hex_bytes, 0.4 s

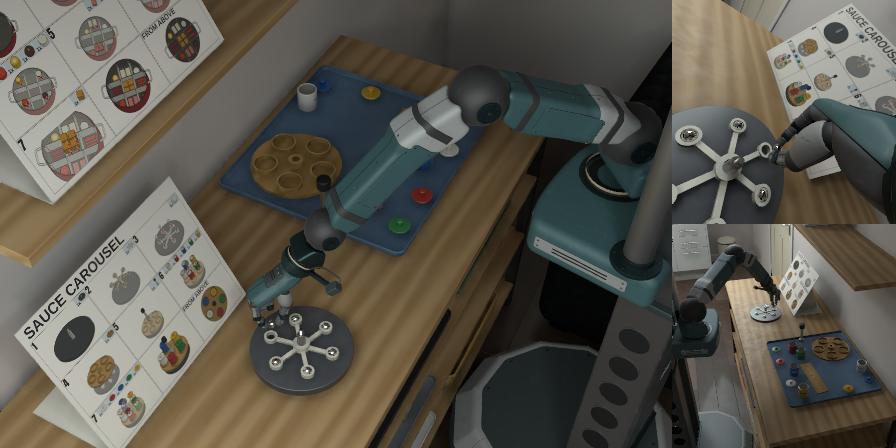R -120 1409 1080, 0 100 1, -96 1 -27, 4, tips 16 32 125, 16 58 126, 6 44 65. Base. Camera 1473, 0 73 69, 100 0 0

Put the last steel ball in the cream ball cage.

8348288E8800800800FFF800800800800800800800800800800800800
